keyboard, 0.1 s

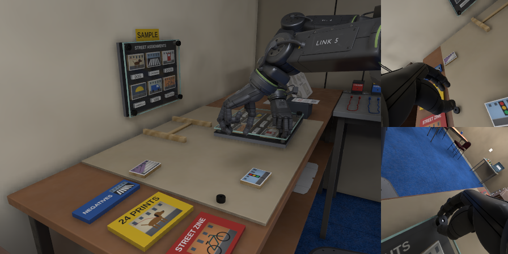R 312 336 896, 0 100 -1, 3 -1 -100, 13, tips 8 27 104, 20 50 105, 5 54 105, -8 36 47, -18 35 42. L 107 223 626, 0 100 0, 95 0 -31, 25, tips 12 -20 104, 20 -58 106, 5 -59 105, -8 -34 55, -18 -33 50. Base. Camera 394, -1 32 95, 100 2 0

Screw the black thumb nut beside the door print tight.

R> x12 thumb -9 -9 3 index 1 2 1 middle 0 6 3 L> x1
